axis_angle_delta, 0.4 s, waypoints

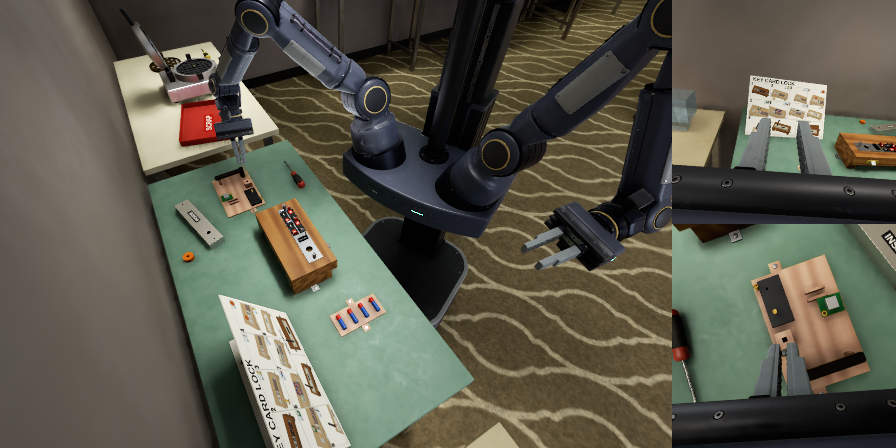R 306 -506 100, 28 36 -89, 78 -63 0, 5. L 335 333 307, 84 -52 -10, -52 -85 8, 25. Base. Camera 805 262 783, -51 -40 -76, -60 80 -1

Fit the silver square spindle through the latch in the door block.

right position: 2.2 6.3 6.4; rotation: -0.01 -0.14 0.99 2.8; gripper: 0.0
left position: 2.8 -6.7 -6.8; rotation: 0.18 0.52 -0.84 24.3
base: 0.0 0.0 0.0
